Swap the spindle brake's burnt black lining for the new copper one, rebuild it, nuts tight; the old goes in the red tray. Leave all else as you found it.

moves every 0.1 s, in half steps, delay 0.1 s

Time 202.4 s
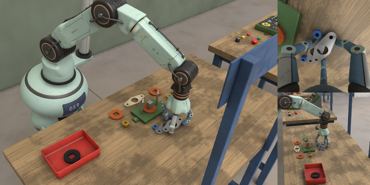C538 R545698448497600504567505426072t500456647i538522647m462522646e480596486

R492502504494498495500
R492502506495498496500
R493502505497498497500
hold
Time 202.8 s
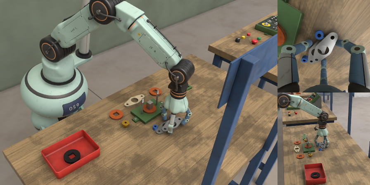C538 R544699449500600501568501427072t500456647i538522647m462522646e478594487

hold
hold
Rt500505499i496497500m504498500
hold
Rt500505500i496497500m504498500
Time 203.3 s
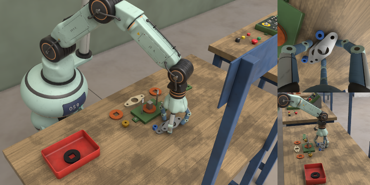C538 R544699449500600500568500427068t500459647i537521647m463521646e478593487

Rt500505500i496497500m504498500
Rt500504500i496497500m504498500
Rt500505500i495497500m504498500
Rt500499500i495498500m504497500
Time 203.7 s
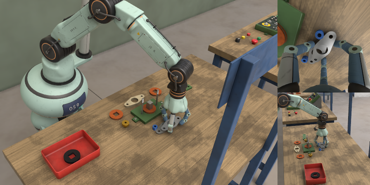C538 R544699449500600500568500427059t500464647i532518647m467519647e478593487

Rt500501500i498499500m501499500
Rt500506498i494496498m506496498
R500502500t500512497i490493496m511493496
Rt500513496i488492495m513492495
Rm510492497
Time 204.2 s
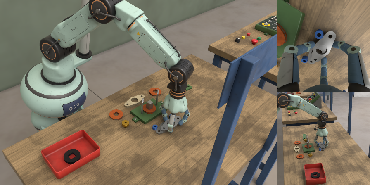C538 R544699449500600500568500427053t500464646i528517646m471518646e478593487

Rt500513496i492492497m509491497
Rt500513497i493491498m507490498
Ri494491498
R500498500
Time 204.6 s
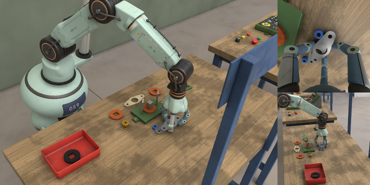C538 R544699449500600500568500427050t500465646i526517645m473518645e478593487

R500492500i494490497m506489497
R500482500
R500462500
R500446500
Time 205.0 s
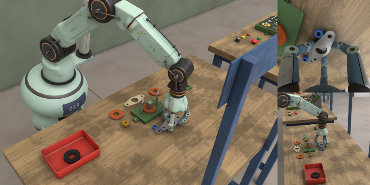C538 R544697449500600500568500427050t500464647i526516646m473517646e477593488

R499430502
R497420503i495491497m506489497
R491414508500502500500
R481420516
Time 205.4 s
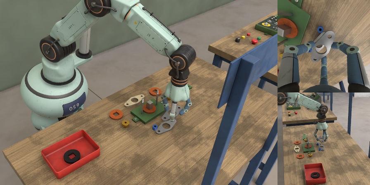C538 R544682449500600500568500427050t500464647i526516646m473517646e473588490

R468438528t500514496i496491498m505489497
R455460541500502500500
R446482549
R439496553502502501500i497491498m504489497
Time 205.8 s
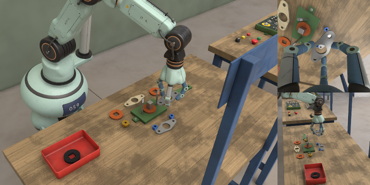C538 R537669455500600500567499426050t500464647i526515646m472516646e464579496

R440508552
R446516549
R464522530
R484524513
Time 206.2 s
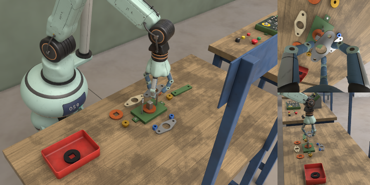C538 R524670466500600500567500426050t500463647i526515646m472516646e453571502

R495516503
hold
hold
hold
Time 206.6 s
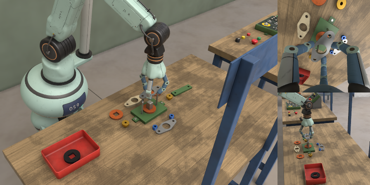C538 R522674468500600500567500426050t500463647i526515646m472516646e453571503

R503500500
R503504500500502503500
R503506497502502504500
R503508497503500503500
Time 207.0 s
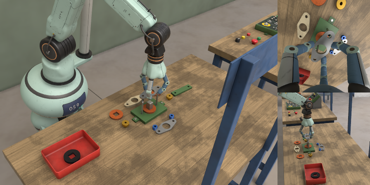C538 R522674468499600500566501425050t500463647i526515646m472516646e453571503

R501510498
R500510500
R500508500
R500504500
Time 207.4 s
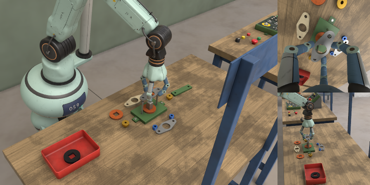C538 R523676468498600502566503425050t500463647i526515646m472516646e455572502

hold
hold
R500514500
R500532500
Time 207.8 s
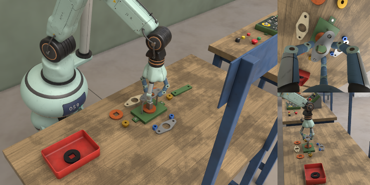C538 R523677468498600502566503425050t500463647i526515646m472516646e455572501

R500544500
R500548500
R500550500
R500546500
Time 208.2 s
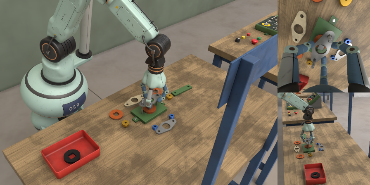C538 R523686468498600502566503425050t500463647i526515646m472516646e459575500

R500534500
R500520500t500511497i497495499m504494498
R500510500t500504499i499498499m501497499
Rt500499500i501501500m499500500
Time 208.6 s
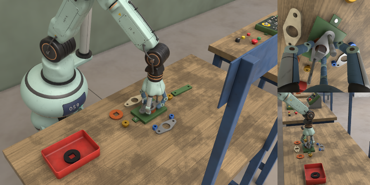C538 R523693468498600502566503425050t500463647i526515646m472516646e462577498

Rt500497500i503501500m497501500
Rt500495500i505502500m495502500
Rt500494500i509504500m493503500
Rt500494500i507504500
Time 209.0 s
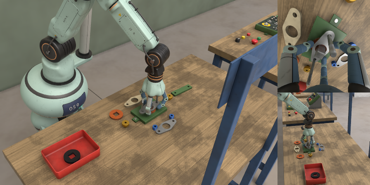C538 R523694468498600502566503425056t500461646i529517646m470518646e462577498

hold
Rt500499500
Rt500503500
hold
Ri500500501m500500501
Rt500502500
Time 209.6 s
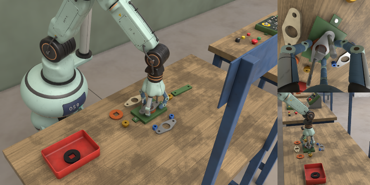C538 R523694468498600502566503425067t500457647i536520646m464520646e462577498

R500496500t500502500
R500482500t500502500
R500464500
R500442500
R500428500
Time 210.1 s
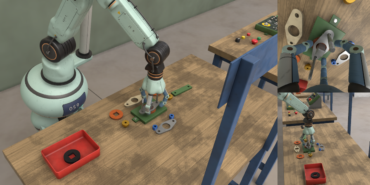C538 R523690468498600502566503425066t500459647i536520647m464520647e461576499

R500426500
R500428503
R502446513
R506466526t500505500i496498500m504498500
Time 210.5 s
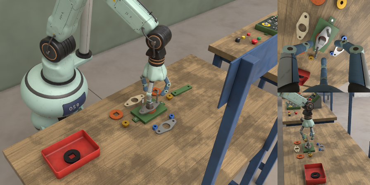C538 R523674468498600502566502425066t500459647i536520647m464520647e454572502

R511480552499498502500t500504499i495497499m505497499
R515488573t500504500i496498500m504498500
R516494587500498500500t500504500i495497499m505497499
R516502592500498497500t500499500i499500500m501500500
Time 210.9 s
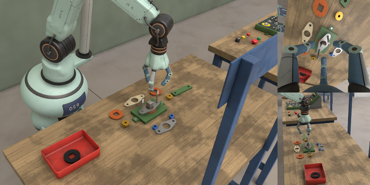C538 R525668478498600500567502426057t500463646i532518646m468518646e452570506

R516518589t500499500
R518532581500498497500t500499500
R514554564
R509572545i501500500
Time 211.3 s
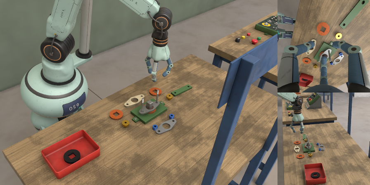C538 R528672498499600499568500427055t500464646i530518646m470518646e452569510

R505576522m499500500
R501568508
R499552502
R500532500500498500500
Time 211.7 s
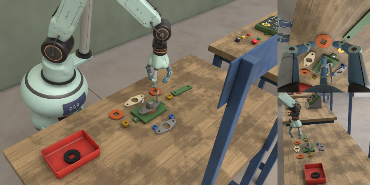C538 R530687504499600500568500427056t500464646i531518646m469518646e460573510

R500516500
hold
hold
hold
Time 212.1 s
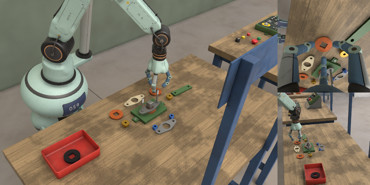C538 R530692504499600500569500427056t500464646i531518646m469518646e463574510

R500514500501500498500
R500528500
R500530500
R500522500
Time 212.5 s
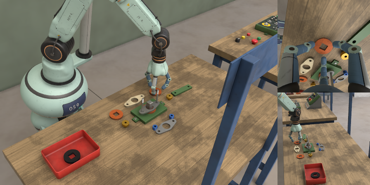C538 R530696504500600500569500428056t500464646i531518646m469518646e464575509

R500512500
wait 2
Rt500504500i496498500m504498500
hold
Rt500499500i496498500
Rt500504499i495497499m505497499
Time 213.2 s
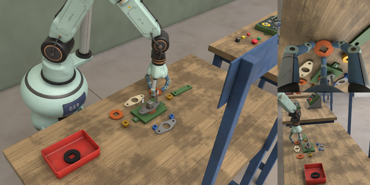C538 R530698504500600500569500427053t500466647i529517647m470518647e466576509

Rt500506499i493496498m507495498
hold
Rt500506499
Rm506496498
Rt500506498i494497498m507496498
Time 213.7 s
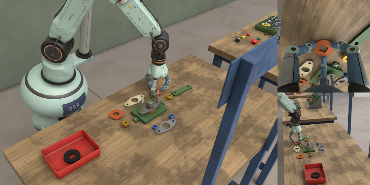C538 R530698504500600500569500427047t500468646i526515646m473516646e465576509

Rt500505498i493496498m507496498
Rt500505499i492496498m508496498
R499502502t500505499i491495497m509495497
R499486502i490495497m510495497
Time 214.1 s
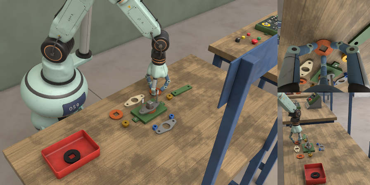C538 R530697504500600500569500427042t500472645i526514646m474515645e465576509

R500466500t500506498i489494496m511494496
R500438500t500508498i488494496m512493496
R498416499t500509497i487493495m513493495
R495404488t500510496i486492494m514492494
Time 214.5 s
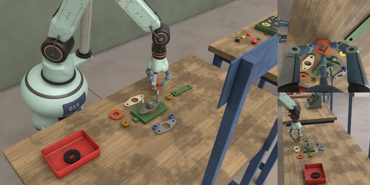C538 R529688504500600500569500427042t500471646i525514646m474514646e461573510

R492404472t500511496i485492494m515492494
R487422447t500512495i484491493m516491493
R480448425500502500500t500513495i483491492m517490492
R475472408i481490492m518490492
